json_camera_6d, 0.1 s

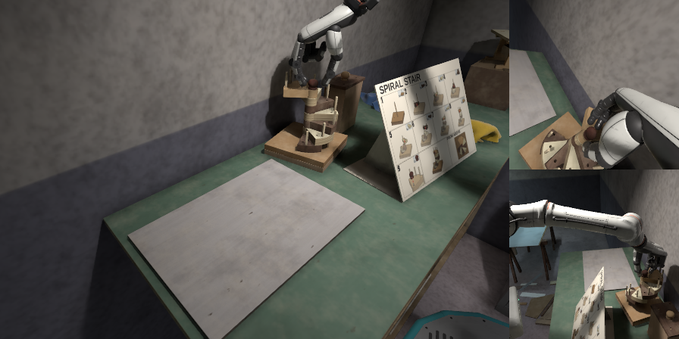R 170 -257 845, 2 82 57, -95 -16 27, 37, tips 21 37 176, 34 96 178, 8 96 178, -14 57 94, -30 55 85. Base. Camera 1349, -1 -83 -56
{"arm": {"position": [0.170, -0.257, 0.845], "rotation": [-0.314, 0.550, -0.774, -0.949, -0.163, 0.269], "gripper": 0.037, "thumb": [0.021, 0.037, 0.176], "index": [0.034, 0.096, 0.178], "middle": [0.008, 0.096, 0.178], "ring": [-0.014, 0.057, 0.094], "little": [-0.030, 0.055, 0.085]}, "base": [0.000, 0.000, 0.000]}

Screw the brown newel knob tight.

{"arm": {"position": [0.170, -0.258, 0.845], "rotation": [-0.040, 0.563, -0.825, -0.999, -0.014, 0.039], "gripper": 0.037, "thumb": [0.021, 0.037, 0.176], "index": [0.034, 0.096, 0.178], "middle": [0.008, 0.095, 0.178], "ring": [-0.014, 0.057, 0.094], "little": [-0.030, 0.055, 0.084]}, "base": [0.000, 0.000, 0.000]}
